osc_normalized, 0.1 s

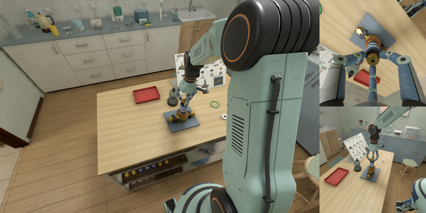R 478 -97 996, 0 0 -100, -17 99 0, 38, tips 0 -27 146, 23 14 147, -23 14 147. Base. Camera 43 187 1553, 60 -19 -77, -30 -96 0

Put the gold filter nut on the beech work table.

[0.000, 0.000, 0.000, -0.001, -0.001, -0.349, 0.45, 0.000, 0.000, 0.000, 0.000, 0.000, 0.000, 0.000, 0.000, 0.000, 0.000, 0.000, 0.000]
